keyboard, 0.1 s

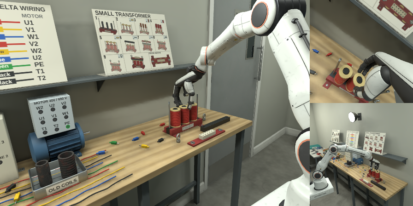R 145 308 1022, -2 100 -4, -61 2 79, 51, tips 21 28 177, 34 100 179, 9 101 178, -14 61 79, -31 59 72. Camera 1300, -1 27 96, 100 4 0

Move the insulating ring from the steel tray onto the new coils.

> r5 z4 thumb 0 -1 0 index 0 1 0 middle 0 1 0
